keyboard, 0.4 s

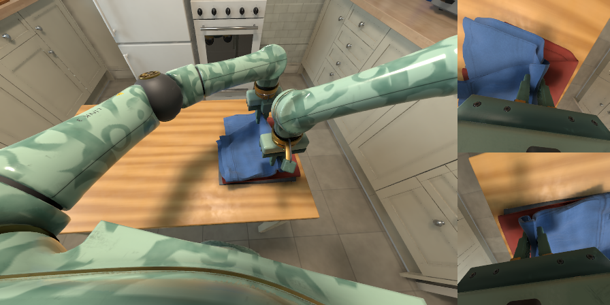R 148 420 231, 9 100 1, -99 9 -11, 15. L 122 422 410, 8 100 1, 99 -8 11, 15. Base. Camera 501, 0 85 53, 100 0 0

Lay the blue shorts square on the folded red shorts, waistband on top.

R> d14 f8 w4 i1 l6 x7 L> d14 f9 w2 i1 l6 x7
